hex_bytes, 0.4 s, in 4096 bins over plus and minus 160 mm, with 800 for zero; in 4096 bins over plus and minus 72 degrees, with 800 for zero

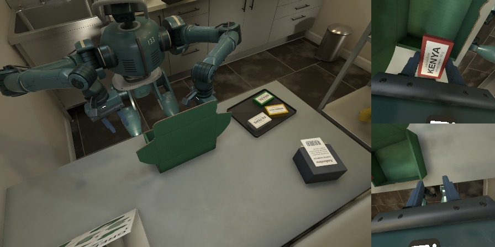R -264 560 478, 23 97 -8, -88 17 -44, 41. L 38 621 567, 0 100 0, -50 0 87, 55. Base. Camera 1542, -4 76 65, 100 5 0

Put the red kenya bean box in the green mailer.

8008008008008008009FEDB17DA7E4802807838863800800800
